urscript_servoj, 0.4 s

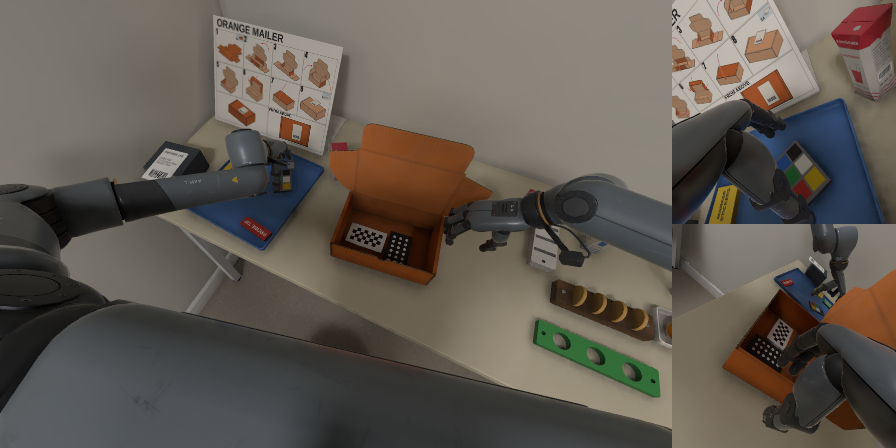R joints 33 86 -54 126 102 -43 -46, 432 -208 134, 0 0 -100, 16 99 0, 52, tips 16 13 124, 27 81 125, 6 81 125, -16 81 121. L joints 30 63 -61 101 22 -48 72, 595 275 59, 2 0 -100, -100 -9 -2, 96, tips 17 12 122, 29 -105 124, 6 -107 125, -13 -40 67. Torso joints 733. Base. Camera 115 14 671, 49 10 -87, 21 -98 0
servoj([0.5801, 1.5039, -0.9431, 2.2045, 1.7883, -0.7483, -0.8055]) # right
rq_move(116) # right
set_thumb([0.016, 0.013, 0.124]) # right
set_index([0.027, 0.081, 0.125]) # right
set_middle([0.006, 0.081, 0.125]) # right
set_ring([-0.016, 0.081, 0.121]) # right
servoj([0.5229, 1.1002, -1.0576, 1.7620, 0.3762, -0.8330, 1.2531]) # left
rq_move(0) # left
set_thumb([0.017, 0.012, 0.122]) # left
set_index([0.029, -0.105, 0.124]) # left
set_middle([0.006, -0.107, 0.125]) # left
set_ring([-0.013, -0.040, 0.067]) # left
set_torso([0.733])
set_base([0.000, 0.000, 0.0000])

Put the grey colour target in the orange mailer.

set_thumb([0.017, 0.013, 0.124]) # right
set_middle([0.006, 0.082, 0.125]) # right
servoj([0.5216, 1.0229, -1.0419, 1.7080, 0.3146, -0.9843, 1.4318]) # left
set_thumb([0.017, 0.013, 0.122]) # left
set_index([0.029, -0.106, 0.124]) # left
set_ring([-0.014, -0.040, 0.067]) # left
set_base([0.000, 0.000, -0.0002])
